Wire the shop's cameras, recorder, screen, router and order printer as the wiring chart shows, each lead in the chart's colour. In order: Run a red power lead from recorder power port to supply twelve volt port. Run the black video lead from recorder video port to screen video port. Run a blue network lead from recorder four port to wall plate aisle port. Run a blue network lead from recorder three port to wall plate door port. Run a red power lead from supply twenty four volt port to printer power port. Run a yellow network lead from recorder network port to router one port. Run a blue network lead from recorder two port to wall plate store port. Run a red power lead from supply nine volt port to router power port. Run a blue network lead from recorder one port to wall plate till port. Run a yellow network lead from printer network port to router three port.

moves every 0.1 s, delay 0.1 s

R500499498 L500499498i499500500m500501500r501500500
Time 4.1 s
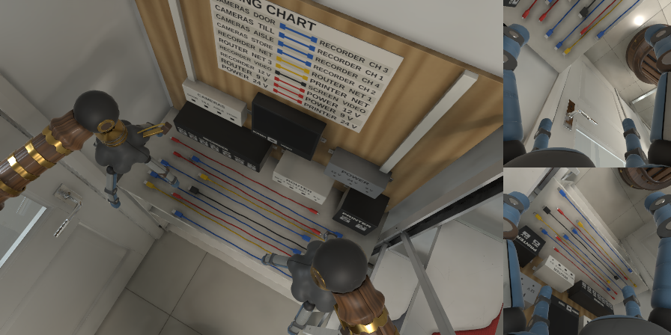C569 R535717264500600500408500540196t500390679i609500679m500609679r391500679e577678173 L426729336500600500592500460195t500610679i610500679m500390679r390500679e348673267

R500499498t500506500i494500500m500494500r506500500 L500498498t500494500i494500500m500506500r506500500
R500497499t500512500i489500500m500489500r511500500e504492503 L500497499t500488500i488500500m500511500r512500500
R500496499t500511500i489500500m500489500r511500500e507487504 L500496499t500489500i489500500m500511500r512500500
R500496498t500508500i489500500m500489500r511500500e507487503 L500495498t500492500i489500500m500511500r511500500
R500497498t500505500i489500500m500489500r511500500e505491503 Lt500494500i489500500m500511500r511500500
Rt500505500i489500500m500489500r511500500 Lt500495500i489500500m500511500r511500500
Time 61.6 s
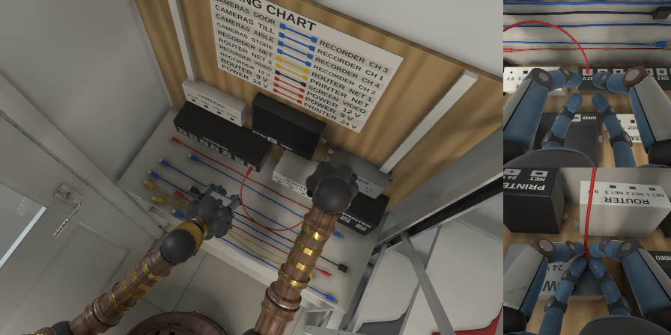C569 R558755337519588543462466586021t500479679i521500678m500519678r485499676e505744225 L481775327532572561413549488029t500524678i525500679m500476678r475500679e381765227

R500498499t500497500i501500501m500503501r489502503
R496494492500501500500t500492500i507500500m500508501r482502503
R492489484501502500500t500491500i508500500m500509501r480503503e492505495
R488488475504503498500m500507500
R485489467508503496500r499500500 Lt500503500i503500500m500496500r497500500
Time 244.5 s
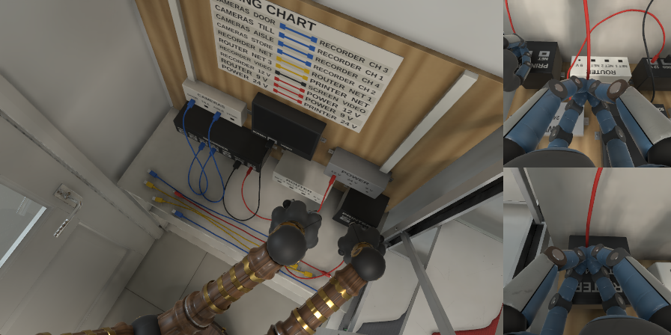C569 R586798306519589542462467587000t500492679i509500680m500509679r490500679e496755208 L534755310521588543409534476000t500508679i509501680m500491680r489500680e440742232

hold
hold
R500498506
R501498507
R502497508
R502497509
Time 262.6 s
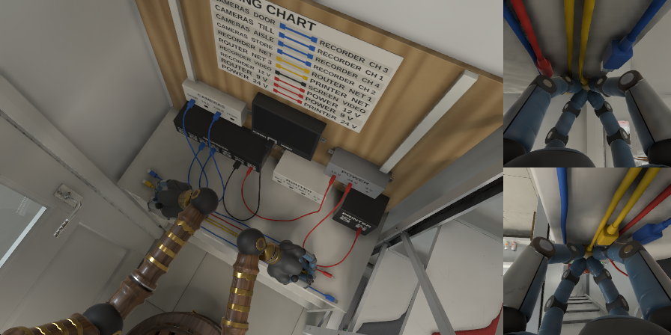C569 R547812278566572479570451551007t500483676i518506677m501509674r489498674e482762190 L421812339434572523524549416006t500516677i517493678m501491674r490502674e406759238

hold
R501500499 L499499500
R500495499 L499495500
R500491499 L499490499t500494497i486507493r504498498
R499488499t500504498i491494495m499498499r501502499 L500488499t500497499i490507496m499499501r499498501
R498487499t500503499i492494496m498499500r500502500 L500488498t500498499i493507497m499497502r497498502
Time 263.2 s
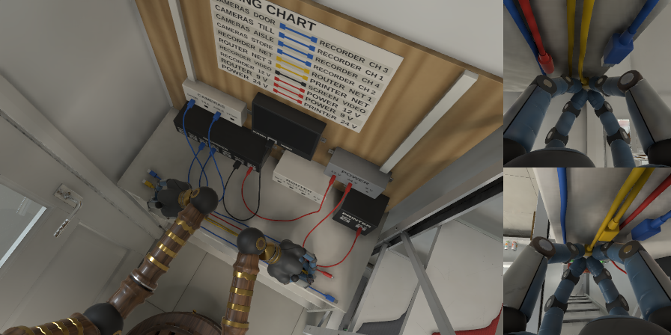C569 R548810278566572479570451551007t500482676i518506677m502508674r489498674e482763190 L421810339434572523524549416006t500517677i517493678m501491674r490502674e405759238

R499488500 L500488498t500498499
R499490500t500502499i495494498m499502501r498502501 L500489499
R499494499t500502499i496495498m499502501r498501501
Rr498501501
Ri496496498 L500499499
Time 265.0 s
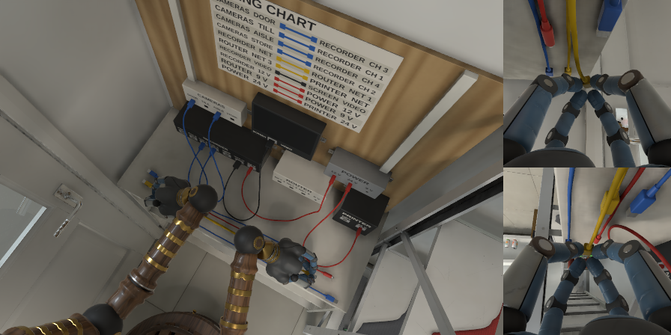C569 R546800277566572479570451552012t500480678i519504678m500511676r486499676e481763189 L421800338435572524523549416012t500519679i517495679m500488676r487500676e405760237

R490465497499495499500t500506497i493497497m500497498r503501498 L501464493501514502500t500494497i490505495m500503498r503500498
R491468500499494498500t500507497i492497496m500496498r504500498 L501468496501516502500t500493496i489505494m500504497r504499498
R492470502499493497500t500507496i490496495m500495497r505500497 L502470498501517502500t500492496i487506493m500505497r505499497
R491472502499493498500t500507496i489495494m499494497r506501497 L503472498501518502500t500491496i486506493m500506497r506499497
R489475503499492498500t500507496i488495494m499494497 L503475497501518502500t500491495i486506492m500506497
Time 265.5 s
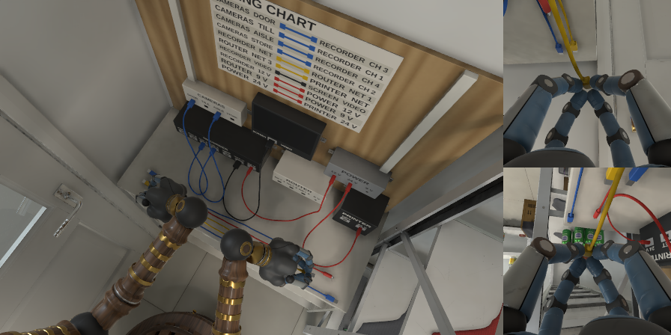C569 R541782276570570486563449559008t500482677i518506678m501509674r488499674e480763187 L422782335443571542499550414010t500519678i516494678m500489674r489501674e395763232

R488478504500490498500t500506497i490495495m499496498r504501498 L504478496501518502500
R486483504500488499500t500507496i489495494m499495497r505501497 L506483495501517501500
R484488505500486499500t500504498i493495497m499499499r500501500 L509488494501517501500
R482493507500485499500 L510493492501518500500t500495498i491507495m499501500r500498500
R481497508500483500500 L511497491500518500500t500497499i494507498m499497502r496498502
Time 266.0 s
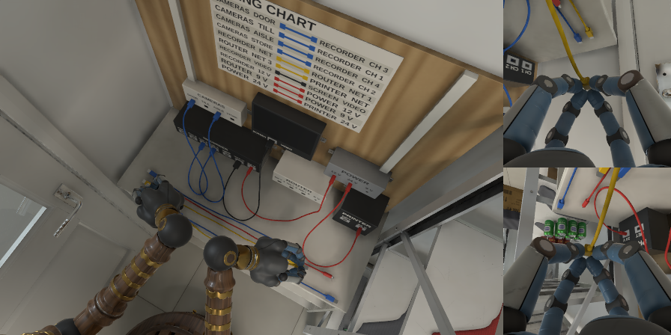C569 R533771279573569501547449571007t500482677i518506677m501509674r489498674e479764183 L426771334459569560468551420008t500518678i516493678m501490674r490502674e384765228

R480499508500482500500 L512499492500518500500t500496498i493507496m499499500r498498501
R480499509500482500500t500503498i494495497m499500500r500502500 L513499493500518500500t500494497i491506495m500501499r501499499
R481500510500482500500t500504497i493494496m499499499r502502499 L515499497500518499500t500493496i489506494m500504498r504499498
R481500513500482501500t500502499i497495498m499502501r498501501 L518500502500518499500t500492495i488506493m500505497r505499497
R484500517500482501500t500503499i496495498m499501501r499501501 L520500505500518500500t500491496i486506493m500506497r506499497e489499502
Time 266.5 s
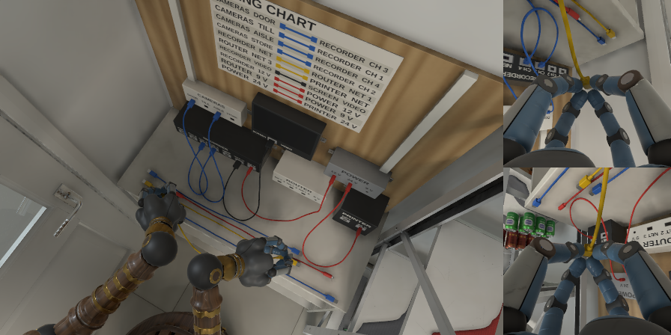C569 R523770286568569525521449583009t500482677i518506678m501510674r487499675e478765174 L434770331482569570443551436010t500519678i517494678m500489675r488501675e371765225

R487500521500482501500 L519501505500519500500t500491496e490499502
R487502520500482500500t500505498i494496497m500498499r502501499 L518502504499519500500i486506493m500506497e491500500
R487503518500482500500t500506497i492496497m500496498r504500498 L516503504500518501500t500492495
R486505515499483500500t500506496i491496495m500495497r505500497 L515504501500518501500
R486507514498483500500t500507496i489496495m499495497r505500497 L513507500500518502500
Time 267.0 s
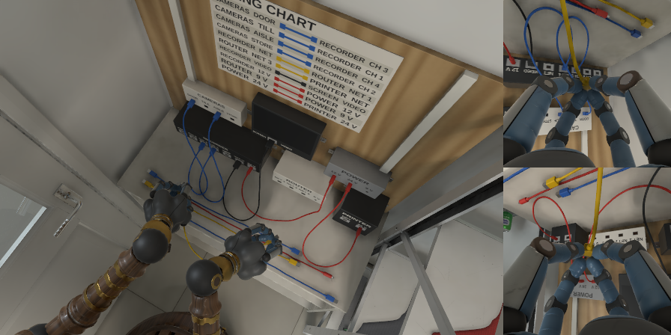C569 R514771297556570545492450586009t500482678i519505678m501510675r487500675e479765171 L446771334506570572423549459007t500518678i516493678m501490674r490502674e367765225

R488509516498483500500t500507496i488495494m499494496r506501496 L511509500501518503500
R492510520497484499500i489495494 L512510501501518503500
R496512526497484498500 L516512510501518503500
R499513531497485498500 L520515520502517503500
R503516533498487499500 L522517525502515502500
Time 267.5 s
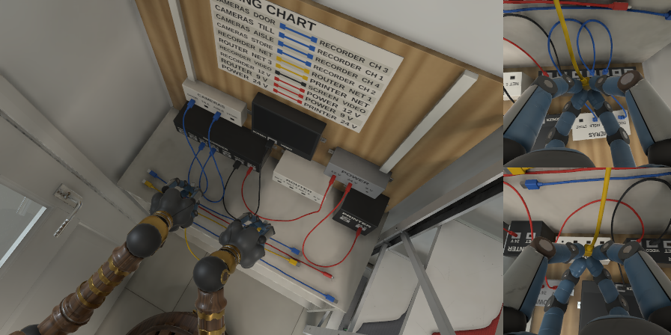C569 R507777309541572556464456582007t500482677i517506677m501509674r489498674e479765173 L454777336526570567411544488007t500518678i516493678m501491674r490502674e363765225

R507518533499489499500 L521518527502512502500
R510519531499493500500 L519519527501508501500
R513519528500497500500 L517519526500504500500
R514519527 L515520527
R514519525500499500500 L514519526501500500500
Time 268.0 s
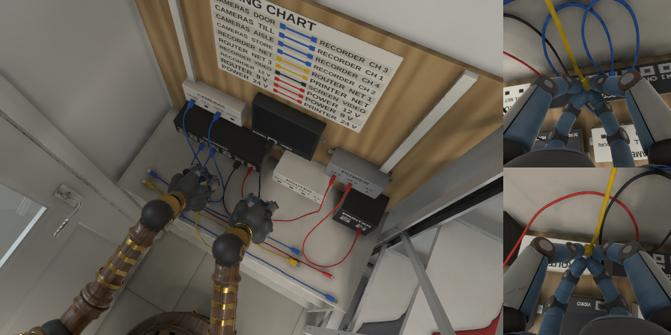C569 R511787328533573560450459577007t500482677i517506677m501509674r489498674e480764185 L466787351536570562409541506007t500518678i516493678m501491674r490502674e378765229

R513516521i488494494 L512516522
R511513516 L508513517
R506506508 L504507509
R502501501
Rt500505498i490494495m499497499r503502499 L499499499500500500500t500493497i488507494m499503499r503498499
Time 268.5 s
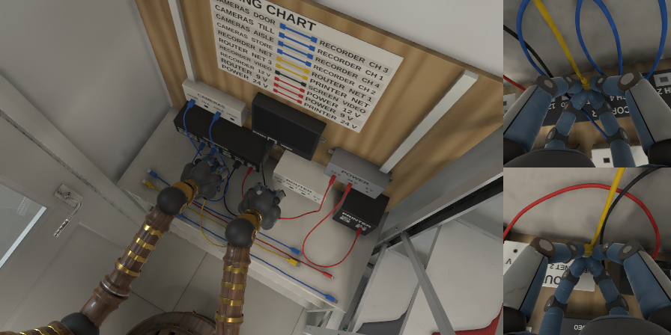C569 R517796339533573560449460576007t500482677i517506677m501508674r489498674e481761194 L472796362536569562409541507007t500518678i516493678m501491674r490502674e389764232

Rt500504498i493494496m499499500r500502500 Lt500496499i492507497m499499501r499498501
Ri492494496r501502500 L500499499i494507497m499498501r497498501
Li493507497r499498501
Rt500502499i495494498m499502501r498501501 Li492506496
Lm500501500
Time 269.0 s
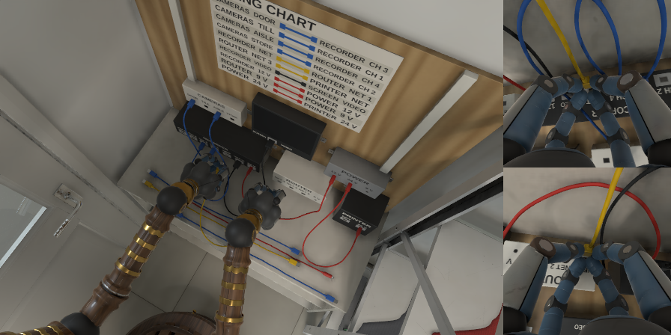C569 R517796339533573560449460576008t500482677i518506677m501509674r488499675e481762194 L472796362536570562409541507011t500519679i517494679m500488676r487501676e390764232

hold
Rr500501500
hold
L500499499
hold
L502498502500499500500t500494497i491506496m500502499r502499499
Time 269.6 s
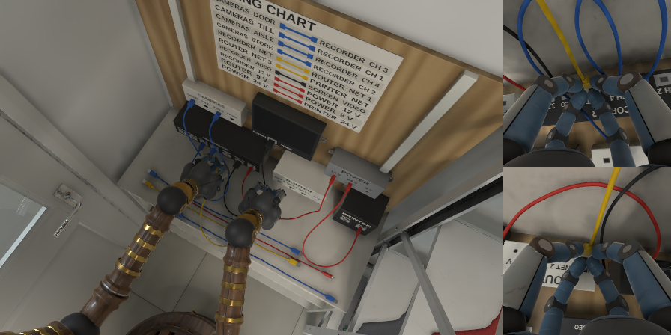C569 R517796339533573560450460576011t500480678i518505678m500511675r486499676e481762194 L472796362536570562409541507011t500519679i517494679m500488676r487501676e390764232

L505496509499498500500
L507496513498498500500e527494507
L507497513r502499499
L506498509t500493496i490506495m500503498r503499498
L502498506t500493497m500502499r502499499
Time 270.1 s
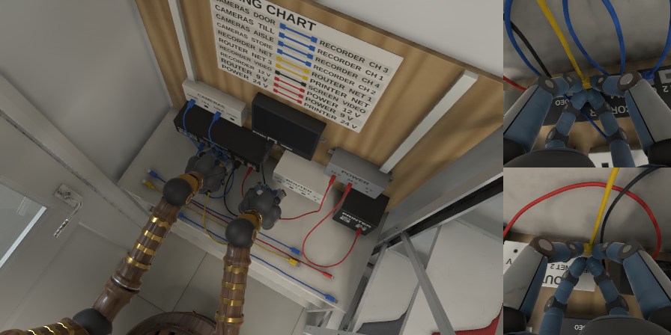C569 R517796339533573560450460576011t500480678i518505678m500511675r486499676e481762194 L475795368535571561409541504011t500519679i517494679m500488676r488501676e398762235

L501499503
L502499502t500494497
L502499502t500493496m500503498r503499498
L501499502t500492496i487506494m500505498r505499498
Lt500491495i486506492m500507496r506499496
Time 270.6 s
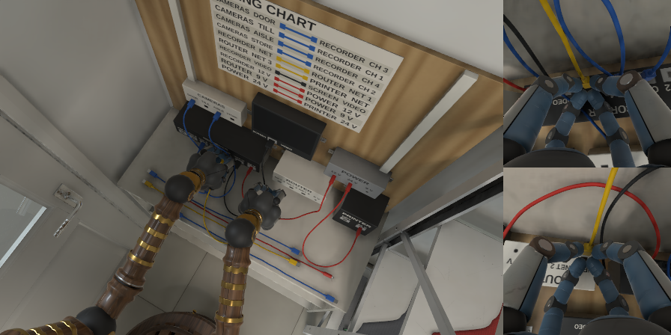C569 R517795338533573560449460576011t500480678i518505678m500511675r486499676e481762194 L476795370535571561409541504010t500518679i517494679m500489676r489501675e401761236

Lt500490495i484506492m499508496r507499496
Lt500489494i482506490m499509494r508499495
Lt500488493i481506489m499510494r509498494
Lt500482489i472507482m499517488r517498488
Lt500478486i466507477m499523483r523497484
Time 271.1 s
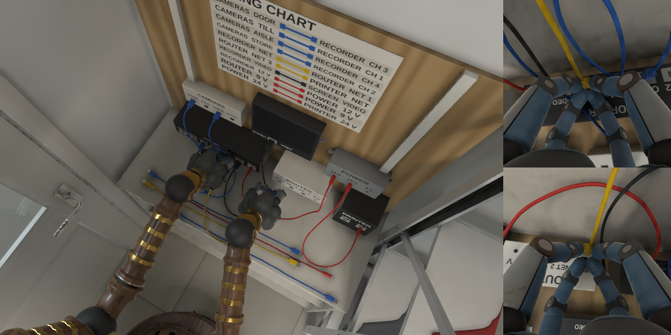C569 R517796339533573560450460576011t500480678i518505678m500511675r486499676e481762194 L476795370535571561409541504005t500517678i516493679m501492674r491503674e401761236

L500499501t500478486i466507476r522497484
L501499502t500478486
L501499503
hold
L500500501500499499500
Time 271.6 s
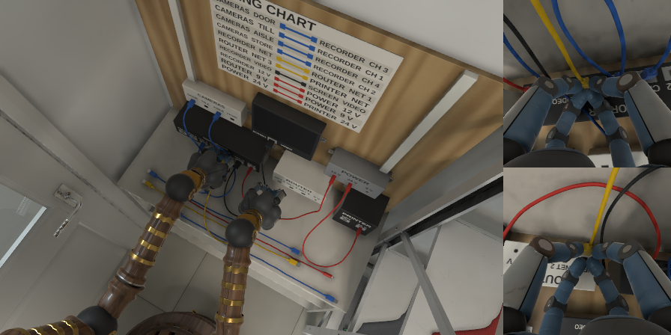C569 R517796339533573560450460576011t500480678i518505678m500511675r486499676e481762194 L476794370535571561409541504005t500516678i515492678m501492674r494503672e402760237

L500500501
hold
L500500502
L501500503
L502500505
L502501506
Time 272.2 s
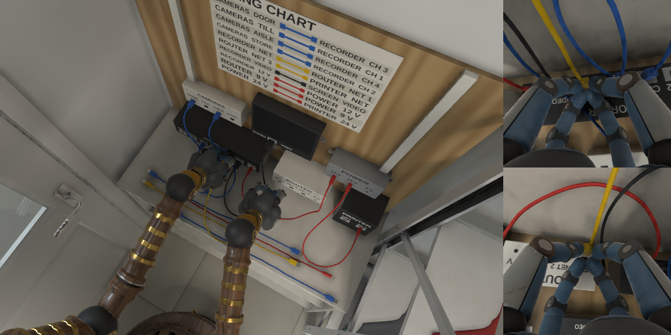C569 R517795338533573560450460576011t500480678i518505678m500511675r486499676e481762194 L477795370535571561409541503005t500516678i515492678m501492674r494503672e402760237

L503502506
L503503507
L504503509
L504503509
L504503508
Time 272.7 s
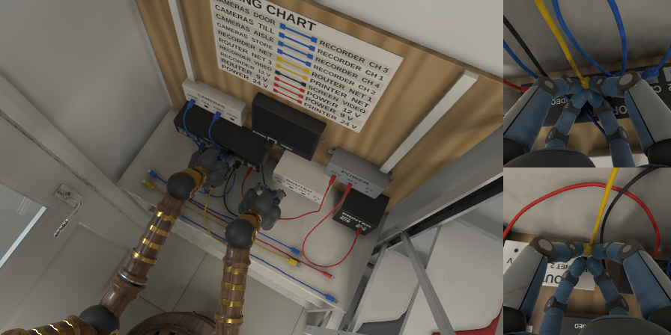C569 R517795338533573560449459576011t500480678i518505678m500511675r486499676e481761194 L477795372535571561409541503005t500516678i515493678m502492674r494503672e404760238

L504503507
hold
hold
L501503502t500481489i471507481m498519487r515497489
L500503499t500483490i473505483m498516489r513497491
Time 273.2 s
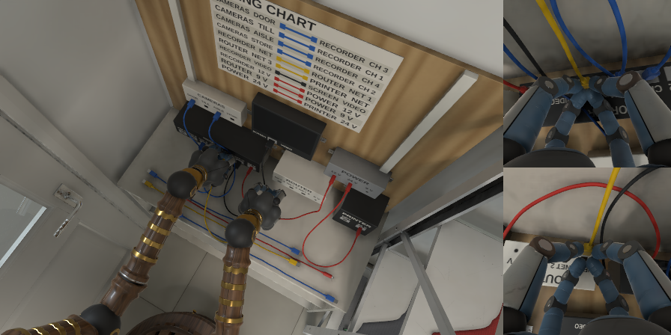C569 R517795338533573560450459576011t500480678i518505678m500511675r486499676e481761194 L477795372535571561409541503005t500516678i515493678m502492674r494503672e404759238

L500503499t500489493i481504488m499509493r506497495
Lt500499498i497504496m499496500r493497502
Lt500507501i507505500m499486504r484497506
Lt500508502i509505501m499485505r484497506
Lt500508502i510506502m500485505r483497506
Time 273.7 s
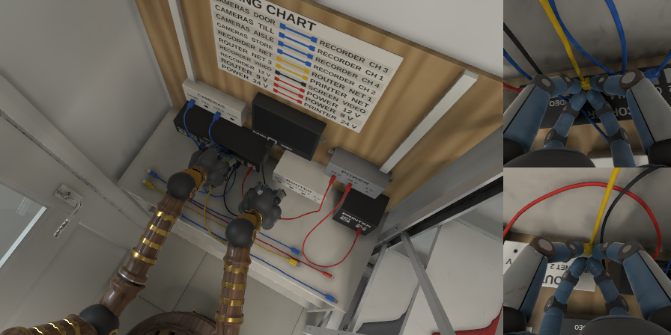C569 R517796339533573560450460576011t500480678i518505678m500511675r486499676e481762194 L477796372535571562409542503016t500521678i519494677m500484675r489502673e403760238

Lt500504501i507507502m500488505r483497507
Lt500501500i502504501m499489505r482497507
L501498501t500501500i501501500m498487504r479497507
L498494496499499499500r477496507
L494488489498497498500m498488503r477496507
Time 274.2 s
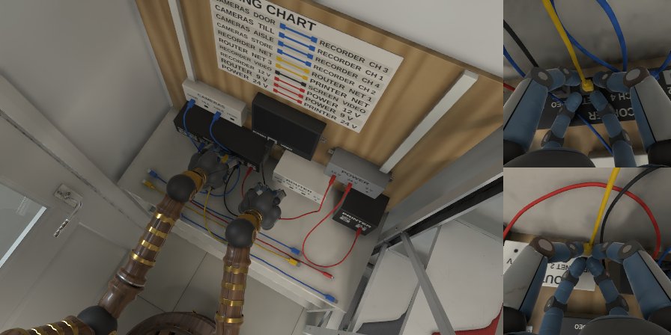C569 R517796338533573560450460576011t500480678i518505678m500511675r486499676e481762194 L476796370535571562409542503033t500526679i526500679m501474679r480502677e402760237

L490485482497495497500m498493502r481495505
L487483475497495497500m500503499
L483480469498496497500m500507498r505501499
L482478465498497498500m501507498r512503497
L481479464498498498500r512502497
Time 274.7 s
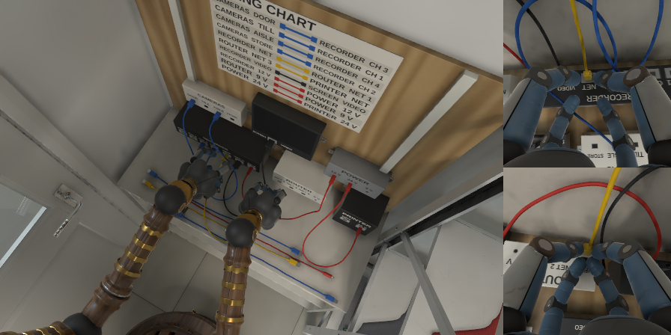C569 R517796339533573560450460576011t500480678i518505678m500511675r486499676e481762194 L470787358533571562412547494037t500527679i527500679m500470680r463498682e391763232

L482480466498498498500m500502499r508501498
L484482470498498499500
L487485473499498499500
L489488479
L492490484499499500500
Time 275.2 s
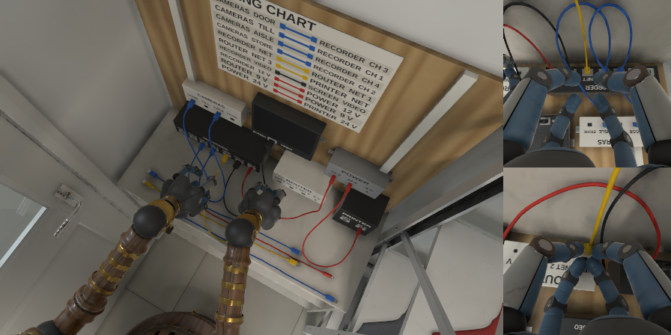C569 R517796339533573560450460576011t500480678i518505678m500511675r486499676e481762194 L461777342533571562414549489034t500527679i527500679m500473679r473500679e373765227

L495494490
hold
hold
hold
R503497506501499500500t500504498m500499499e498498508
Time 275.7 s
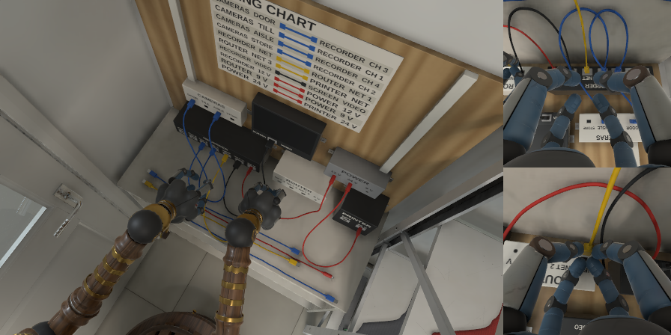C569 R517796339533573560450460576011t500480678i518505678m500511675r486499676e481762194 L459775339532572562414549488034t500527679i527500679m500473679r473500679e370765227

R507496512501498500500i494495497r502501499
R507497513m500498499
R506498510
R504498507
R503499504
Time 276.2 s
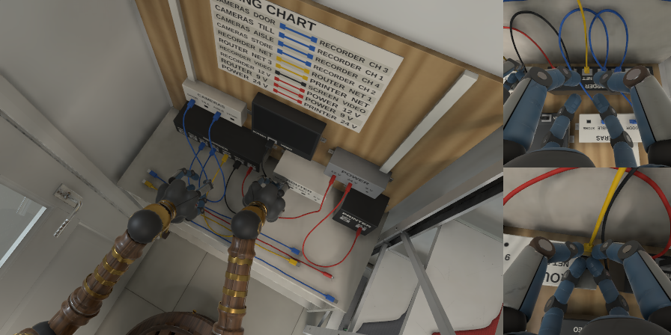C569 R520795345531573561448459575011t500480678i518504678m501510675r487500675e481760199 L459775339532572562413549488034t500527679i527500679m500473679r473500679e370765227

R502498503
R502499502
hold
R501499500t500505498i493496496r502500499
Rt500506497i491496495m499496498r504500498
